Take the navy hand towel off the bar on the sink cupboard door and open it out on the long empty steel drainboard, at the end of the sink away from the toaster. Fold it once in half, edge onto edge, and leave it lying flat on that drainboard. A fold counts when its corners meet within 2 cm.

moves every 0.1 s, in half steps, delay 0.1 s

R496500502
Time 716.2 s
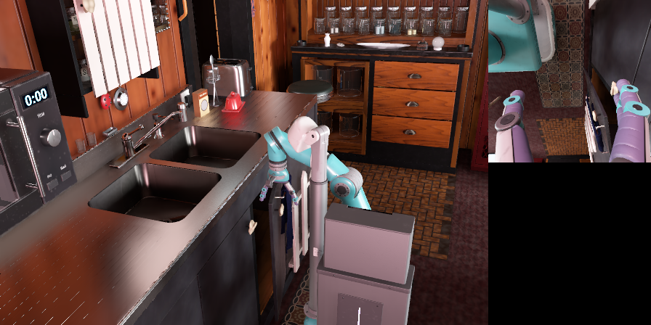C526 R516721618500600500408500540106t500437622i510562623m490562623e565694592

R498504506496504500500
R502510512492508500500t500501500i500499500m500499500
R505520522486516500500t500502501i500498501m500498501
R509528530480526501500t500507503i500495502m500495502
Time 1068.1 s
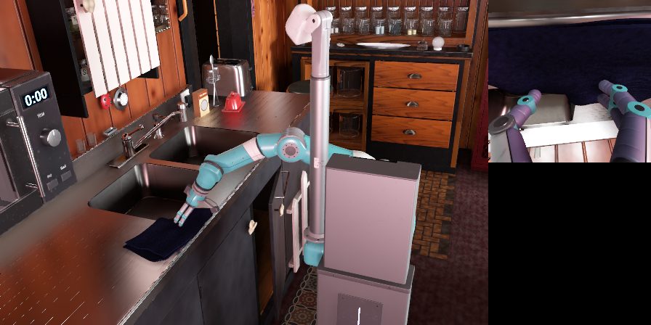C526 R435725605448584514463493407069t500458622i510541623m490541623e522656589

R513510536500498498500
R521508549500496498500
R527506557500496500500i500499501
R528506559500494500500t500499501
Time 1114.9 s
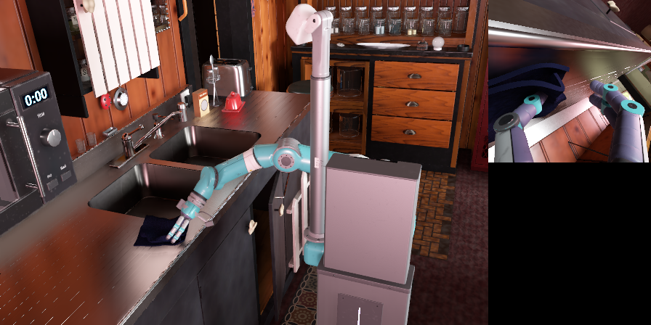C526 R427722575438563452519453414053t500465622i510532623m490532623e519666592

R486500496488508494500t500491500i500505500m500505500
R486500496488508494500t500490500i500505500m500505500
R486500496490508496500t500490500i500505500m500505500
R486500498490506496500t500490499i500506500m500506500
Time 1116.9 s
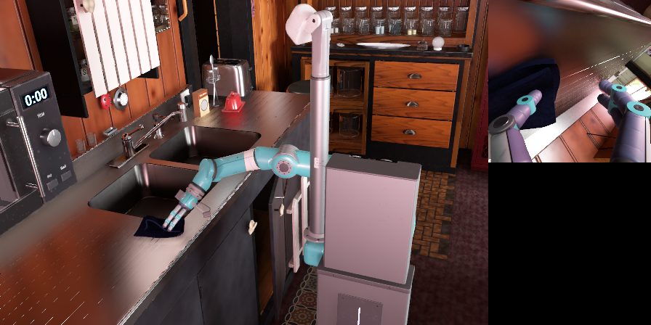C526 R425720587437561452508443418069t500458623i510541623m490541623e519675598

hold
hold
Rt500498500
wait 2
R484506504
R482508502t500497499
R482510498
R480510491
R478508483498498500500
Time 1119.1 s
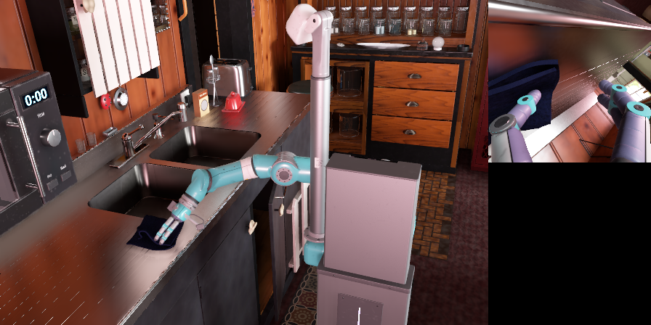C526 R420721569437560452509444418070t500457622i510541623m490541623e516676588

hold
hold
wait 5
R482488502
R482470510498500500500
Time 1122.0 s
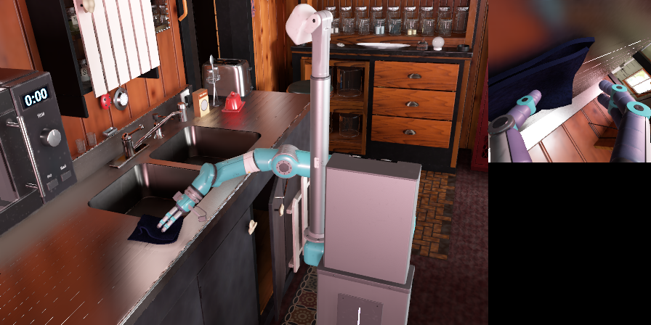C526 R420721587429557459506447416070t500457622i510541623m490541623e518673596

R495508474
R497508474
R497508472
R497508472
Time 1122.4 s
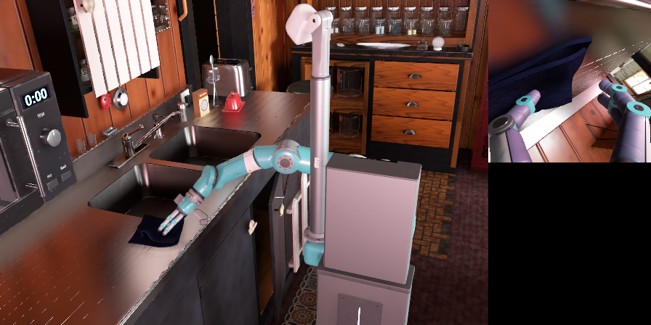C526 R422721582428557459506447416071t500456622i510541623m490541623e519668593

R499508472t500499501
R499508472
R499508472
R497508476
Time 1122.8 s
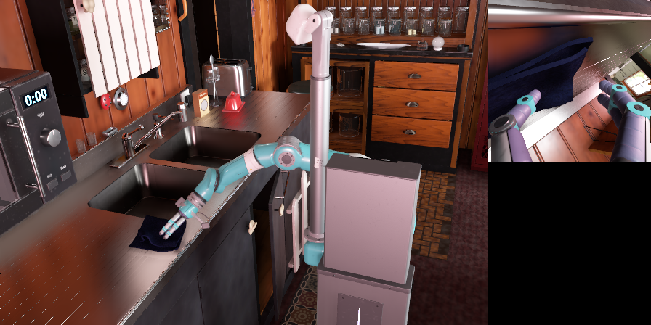C526 R424721576428557459506447416070t500457623i510541623m490541623e519663591

R496508482
hold
hold
R490508498
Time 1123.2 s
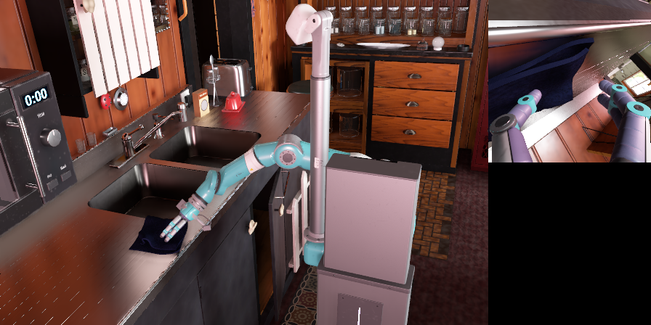C526 R424721574429557459506447416069t500458622i510541623m490541623e520662590

Rt500498499
hold
R490504498
R488484500
R482464506
R457466531504506502500
R435486554508514506500t500501500
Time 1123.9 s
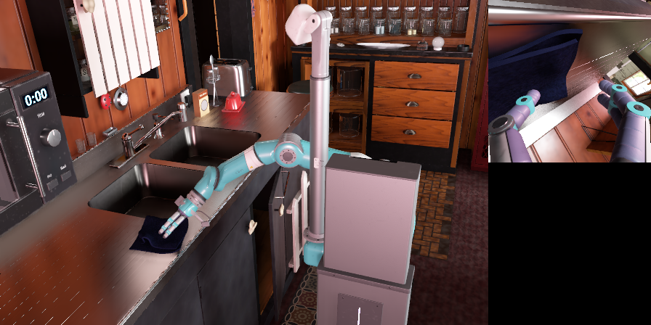C526 R422716576428557460505447415071t500456622i510541623m490541623e520662590

R441524550506512506500
R459548533
R476538515
hold
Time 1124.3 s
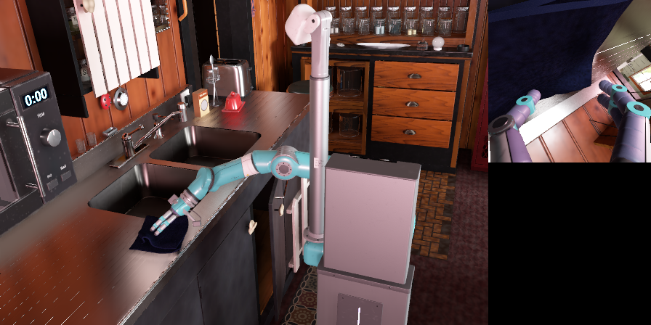C526 R416721584424556466502450413069t500458622i510541623m490541623e517674592

Rt500499501
R482506502
Rt500498501
Rt500497500
hold
Rt500496500
R484506504
R486508506t500495500
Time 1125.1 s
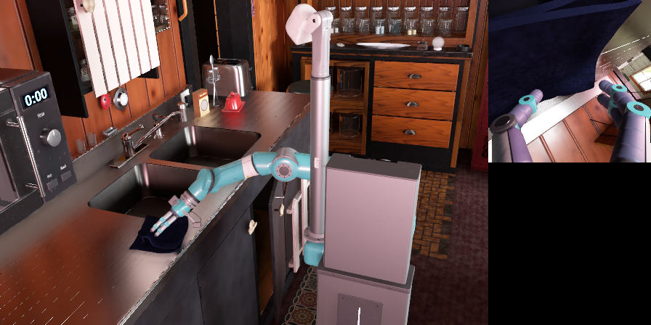C526 R416721584424556466502450413068t500459622i510541623m490541623e517674592

R490508508
R494506512
R498506518t500494499
R501506520t500493499
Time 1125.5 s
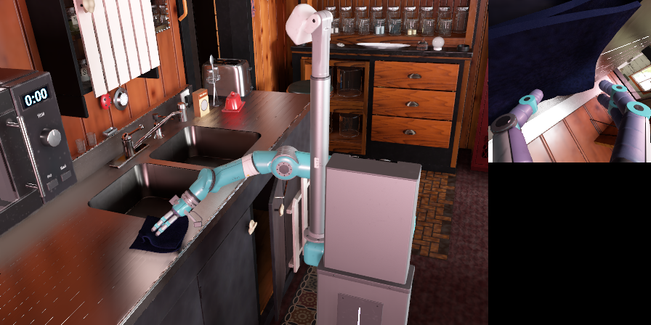C526 R417721585424556466502450413068t500460623i510541623m490541623e518672593

R503506522
R503508522
R503508522t500494500
R503508520t500494500
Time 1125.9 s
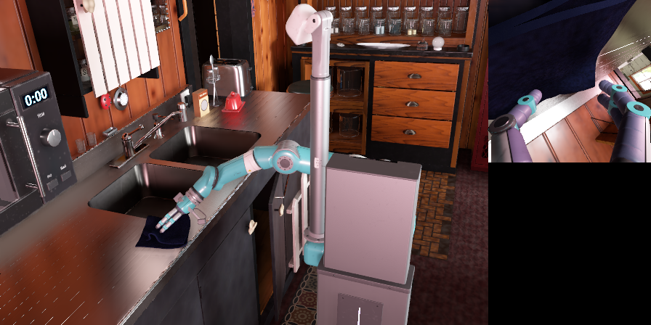C526 R420721589424555466502450413069t500458622i510541623m490541623e519668596

R502506518t500493500
R498508514
R494508510
R490504506
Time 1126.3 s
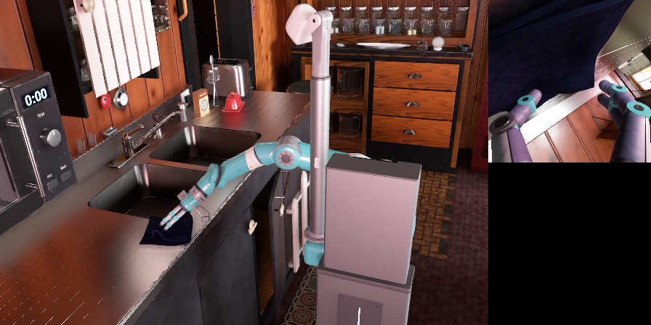C526 R422721592424556466502450413069t500458622i510541623m490541623e520666597

R488484504t500493499
R482466504
R468470505
R456490507t500503500
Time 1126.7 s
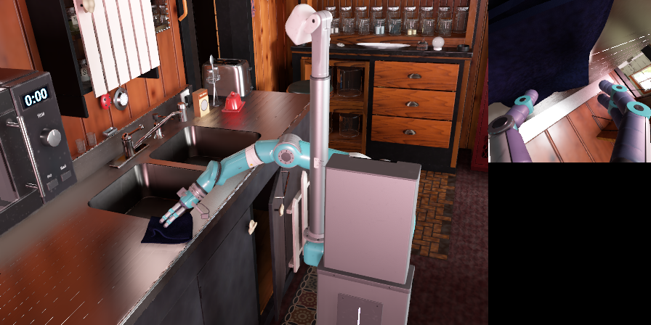C526 R421717592424556466502450413075t500452622i510541623m490541623e520666597

R460522507t500505501
R472542507500500500500t500505501
R480534505
Rt500502500
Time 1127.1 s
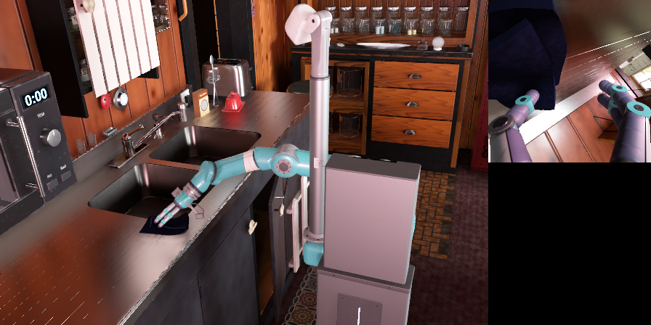C526 R417721593424556466501450413071t500456622i510541623m490541623e518675597

hold
hold
hold
hold
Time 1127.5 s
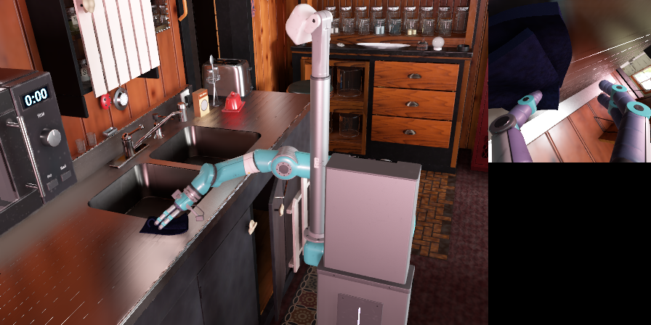C526 R417721593424556467502450413068t500459622i510541623m490541623e518675597

Rt500498500
hold
hold
R484508502502500498500t500498500
R482510500508500496500
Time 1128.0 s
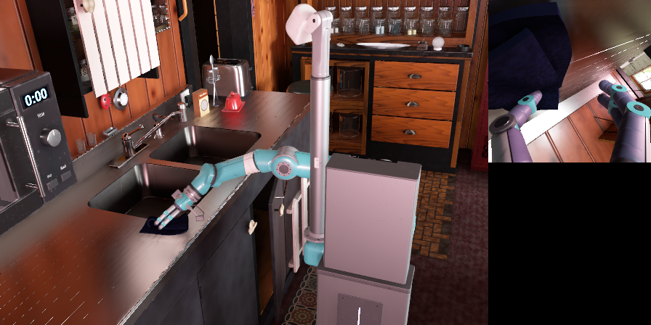C526 R417721593424556467501451413069t500458622i510541623m490541623e518675597

R482510498514500496500t500497500
R482512498518502494500
R482514498520502493500
R482514496522504493500
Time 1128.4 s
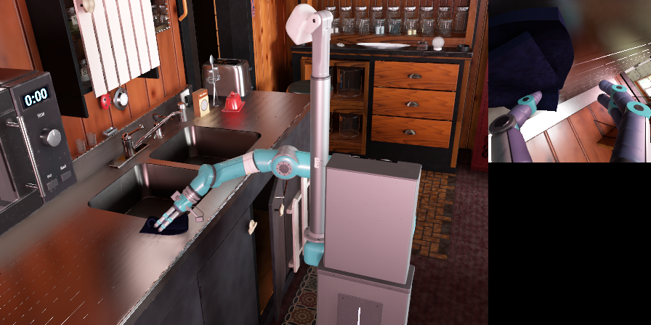C526 R417723592425562475499461408069t500458622i510541623m490541623e518673594

R482514496524504493500
R482514496524504493500t500496500
R482514498522504493500
R482514500518504492500
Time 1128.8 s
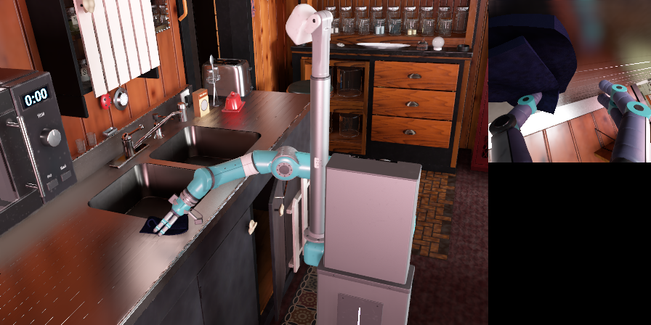C526 R416724591428568488495478402069t500458622i510541623m490541623e517673589

R482512502514504494500
R484510500508502496500
R484508500504502496500
hold
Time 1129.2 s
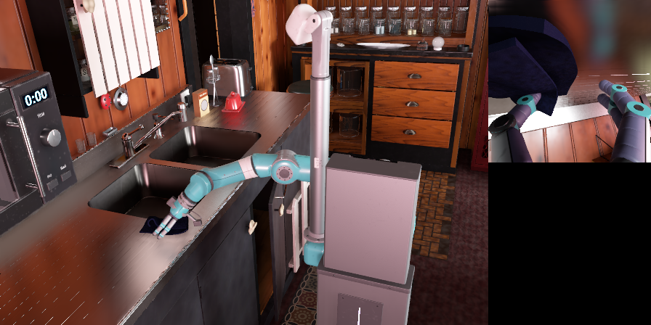C526 R416725591429571497493488401070t500457622i510541623m490541623e517674587

R486508504
hold
hold
Rt500498499
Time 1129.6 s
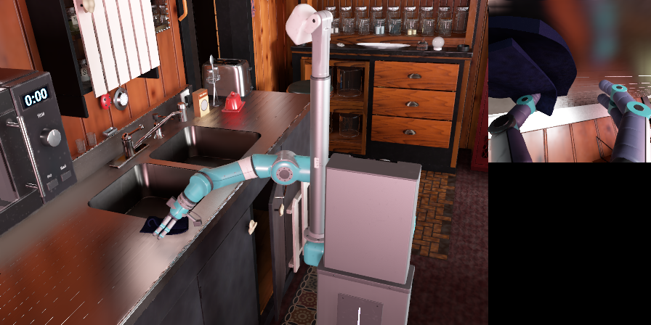C526 R416725591430571498492489401071t500456622i510541623m490541623e516674587

hold
Rt500499500
Rt500502500i500498500m500498500
R484506504t500504501m500497500
R482508508498504498500t500502500m500498500
R482508510498508498500t500505500i500496500m500496500
R482508508498508498500i500495500m500495500
R482508508498506498500i500495500m500495500
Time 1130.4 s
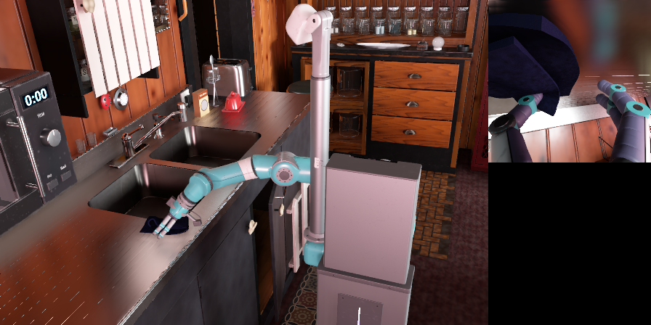C526 R416725593430572500489489401063t500461622i510538623m490538623e516675587

R484508508498506500500t500502501i500495500m500495500
R484508510496508500500t500502501i500495500m500495500
R484508510496508500500t500505500i500495500m500495500
R482508510496508498500t500505500i500495500m500495500
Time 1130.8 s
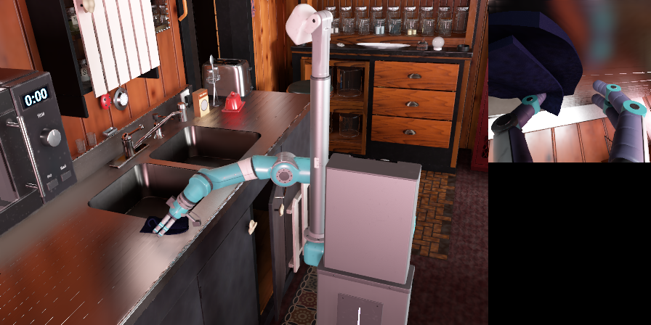C526 R416725594430571503484488402053t500465622i510533623m490532623e516676587

R484508510496506498500t500505500i500495500m500495500
R484508510496506500500t500505500i500495500m500495500
R484508510494506500500t500505500i500495500m500495500
R484508510494506500500t500505500i500495500m500495500
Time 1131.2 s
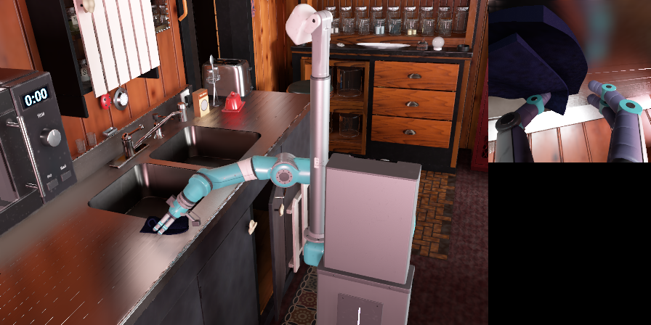C526 R416725595430571505479486403042t500471622i510527623m490527623e516676587

R484508510494504500500t500504500i500495500m500495500
R486508510490502500500t500504501i500495500m500495500
R486508510484502502500t500504501i500495500m500495500
R486508510480500503500t500504500i500495500m500495500
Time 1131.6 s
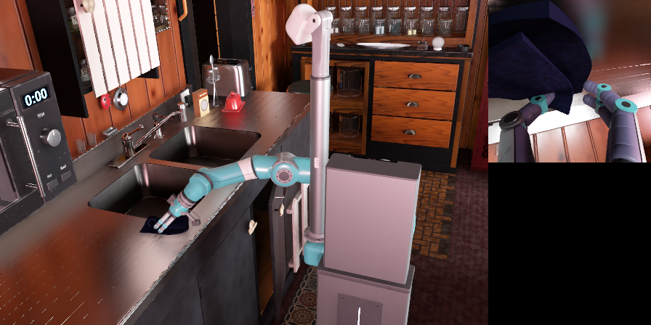C526 R416725597429571503477480405031t500476622i510522623m490521623e517675589

R486508510478500505500t500505500i500495500m500495500
R486508510478500503500t500505500i500495500m500495500
R486508510478498503500i500495500m500495500
R484508510480498503500t500503501i500495500m500495500
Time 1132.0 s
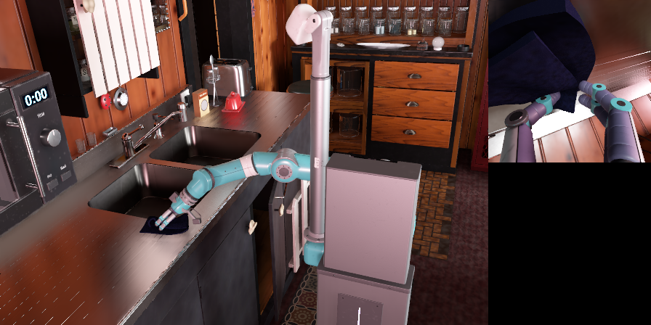C526 R416725598427568493477466409019t500483621i510516623m490516623e517675592

R484508510486500504500t500503501i500495500m500495500
R484508506492500502500t500503501i500495500m500495500
R484508506t500503501i500495500m500495500
Rt500503501i500494500m500495500
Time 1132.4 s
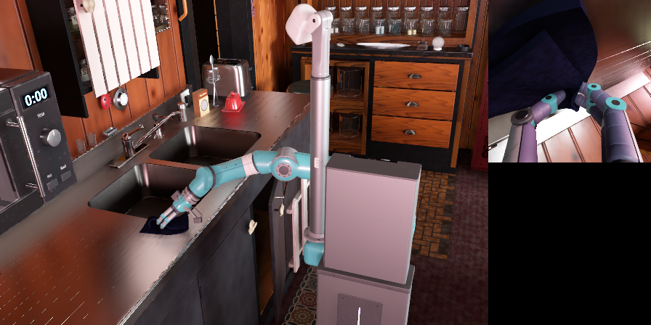C526 R416726599425565487479458412007t500489621i510511623m490510623e518675594

Rt500503501i500494500m500495500
Rt500504501i500494500m500495500
Rt500505500i500493499m500494500
R482506502t500506500i500492499m500494500
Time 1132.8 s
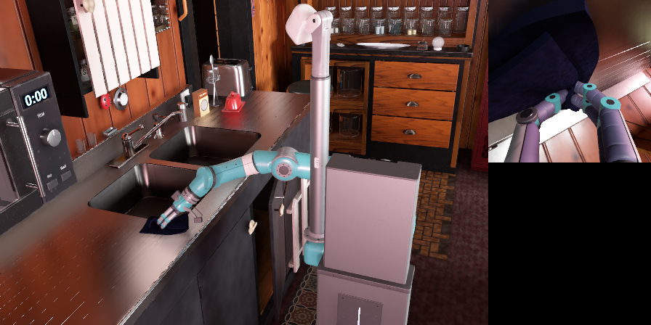C526 R417726600425565487479458412001t500492623i510508625m490506624e518675594

Rt500502499i500496498m500492499
Rt500506497i500493497m500495497
R482508500496496500500t500504497i500494497m500497497
R482508498492492500500t500504499i500496498m500499498
R482506494492490502500t500495499i500504498m500506499
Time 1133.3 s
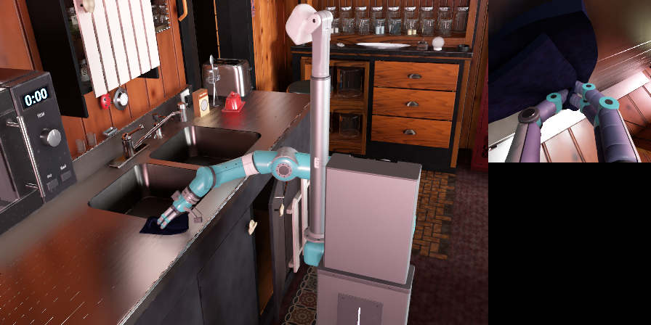C526 R416726599425565485480457412000t500492623i510507625m490505624e518676595

R480506485492488502500t500500499i500500498m500501499
R481504479492488502500t500491500i500508499m500509499
R479502477492488502500t500495501i500502500m500503500
R479502473492490502500t500486500i500508500m500509500
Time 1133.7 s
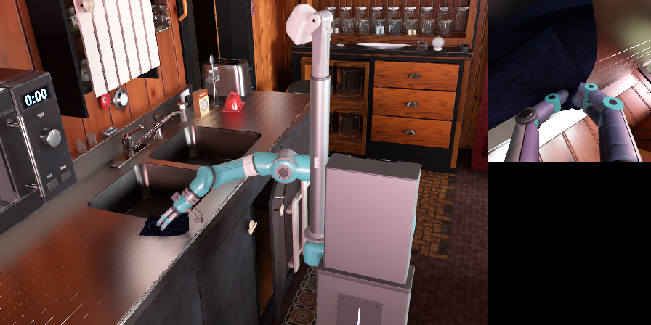C526 R416725595426563476487452413007t500490622i510511623m490510623e518678595

R479502469492490502500t500491500i500502500m500502500
R479502467492490502500t500485500i500508500m500508500
R479504465490488502500t500490500i500504500m500504500
R479504465494488502500t500486500i500508500m500508500
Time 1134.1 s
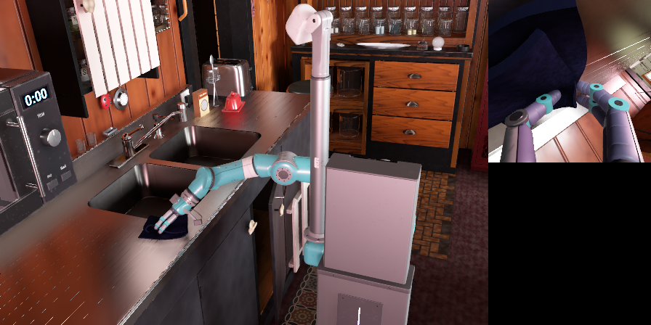C526 R416724589426560468494448415023t500479621i510517623m490517623e517680594

R479506463496490500500i500505500m500505500
R479506461498490500500t500487501i500507500m500507500
R479508461498488500500t500489501i500506500m500506500
R479508463498488500500t500488501i500506500m500507500
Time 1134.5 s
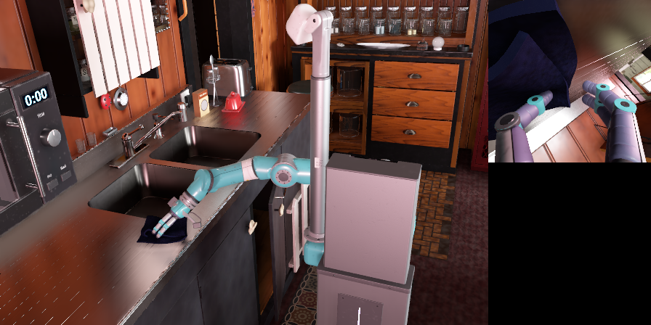C526 R416723581428558462501446416039t500470621i510524623m490524623e517680591

R479508465498490500500i500505500
R479508467t500489501i500505500m500506500
R479510469t500490501i500505500m500505500
R481510475496498500500t500490501i500506500m500506500
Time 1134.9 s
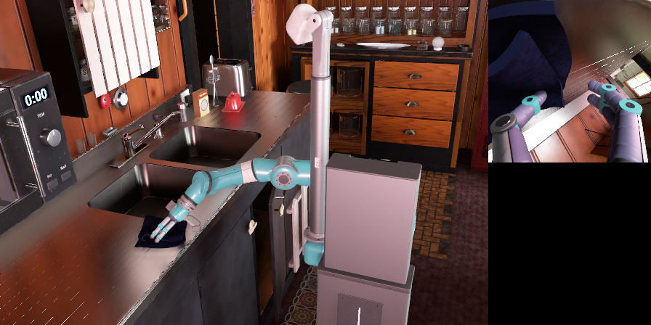C526 R416722574429558459505447415053t500463621i510530623m490530623e516679589

R480510481m500504500
R480512487
Rt500496500
Rt500497500
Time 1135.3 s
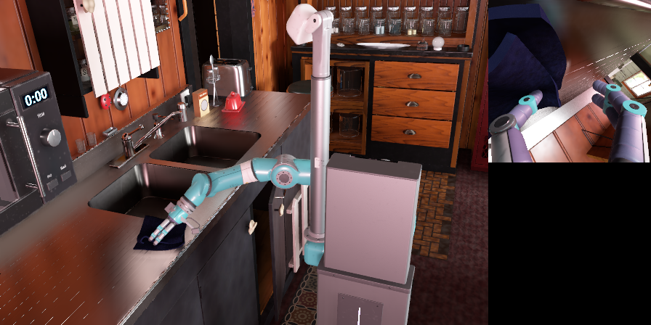C526 R416721571429557459506447416061t500459622i510534623m490534623e516678588

Rt500498500
Rt500499501
Rt500500501
hold
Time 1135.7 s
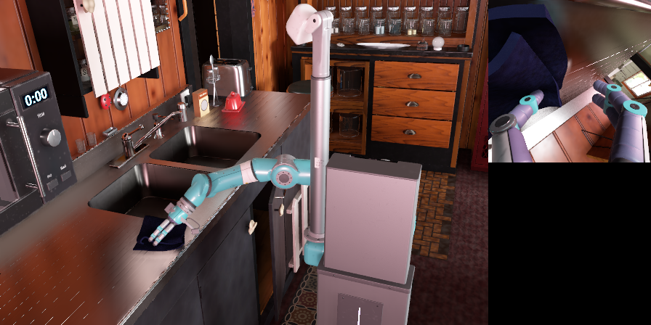C526 R416722571429557459506447416059t500462622i510535623m490535623e516678588

Rt500499500
Rt500499500
R482510500
hold
R482506500t500496500i500502500m500502500
R482486502t500495500
R486466506498498498500
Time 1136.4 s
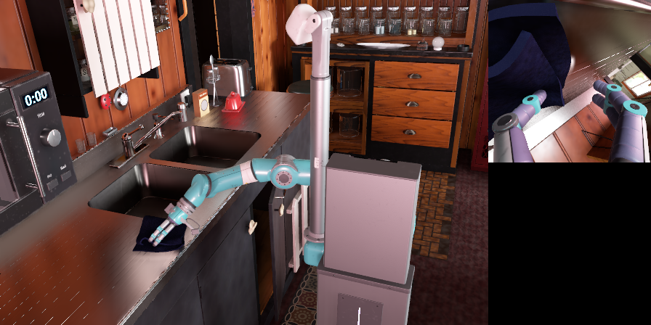C526 R416722570429557458506446416058t500463622i510535623m490535623e516677588

R507464526500492496500
R529476543504486496500t500501500
R533500547506482496500t500502500
R525522537508482496500t500503500
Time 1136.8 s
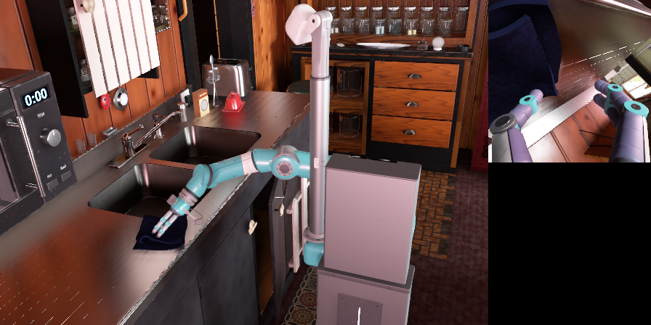C526 R421715576433559455511447416062t500460622i510536623m490536623e519668592

R507536522t500502500
R496538510502496498500
R490528504
hold
